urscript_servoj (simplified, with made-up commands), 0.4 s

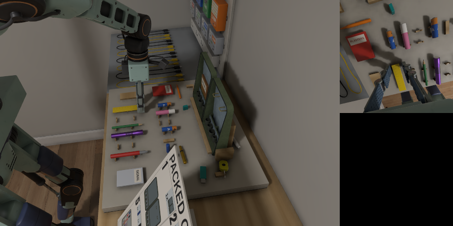R joints 30 57 60 106 123 -58 56, 477 109 54, -7 -1 -100, 0 -100 1, 38. Torso joints 408. Base. Camera 502 -567 618, 8 73 -68, 99 -15 -4
servoj([0.5202, 0.9923, 1.0431, 1.8582, 2.1475, -1.0206, 0.9840])
rq_move(185)
set_torso([0.408])
set_base([0.000, 0.000, 0.0000])

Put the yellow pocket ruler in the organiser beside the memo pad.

servoj([0.5208, 0.9915, 1.0440, 1.8588, 2.1483, -1.0211, 0.9838])
rq_move(218)
